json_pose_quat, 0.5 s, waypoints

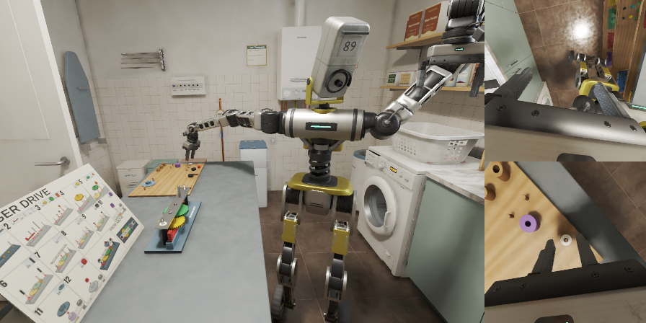R -118 -818 60, -4 -29 -95, -99 14 0, 38. L 229 332 466, 0 0 -100, 0 -100 0, 110. Base. Camera 1071 85 507, -87 -39 -32, -40 92 -3
{"right": {"position": [-0.118, -0.818, 0.060], "rotation": [0.113, 0.646, -0.748, 0.100], "gripper": 0.038}, "left": {"position": [0.229, 0.332, 0.466], "rotation": [0.000, -1.000, -0.001, -0.001], "gripper": 0.110}, "base": [0.000, 0.000, 0.000]}

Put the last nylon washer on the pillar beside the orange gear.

{"right": {"position": [-0.117, -0.818, 0.029], "rotation": [0.114, 0.647, -0.747, 0.099]}, "left": {"position": [0.229, 0.332, 0.465]}}
